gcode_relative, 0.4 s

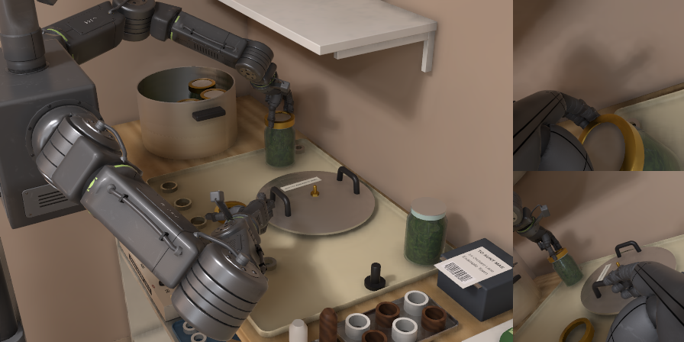R 373 -82 123, -8 94 -34, 100 8 0, 81, tips 12 -19 99, 18 98 99, 3 99 100, -11 99 97, -23 94 81. L 640 225 128, -3 4 -100, -86 -52 1, 68, tips 13 -2 105, 21 -82 106, 5 -82 105, -9 -35 47, -18 -35 43. Base. Camera -91 -1122 832, 39 78 -49, 89 -46 -3

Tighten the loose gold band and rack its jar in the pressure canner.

T1 G91 G1 X-0.2 Y0.4 Z0.1
T2 G91 G1 X0.0 Y1.1 Z-0.3 A0.0 B0.3 C-31.6 S52.4
